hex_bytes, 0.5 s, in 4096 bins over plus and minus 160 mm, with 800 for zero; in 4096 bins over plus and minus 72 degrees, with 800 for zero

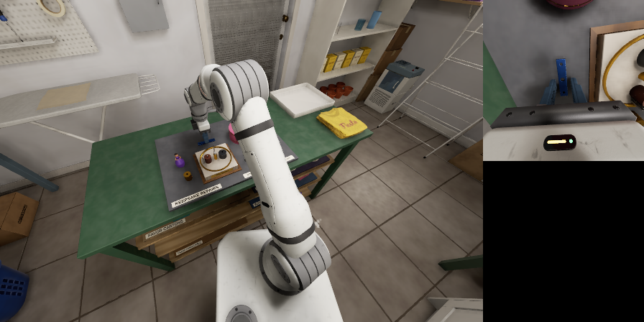R -178 558 591, 0 100 0, 40 0 -92, 29. Camera 603, 0 78 62, 100 0 0

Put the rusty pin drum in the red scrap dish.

6E7B215BB818993763913
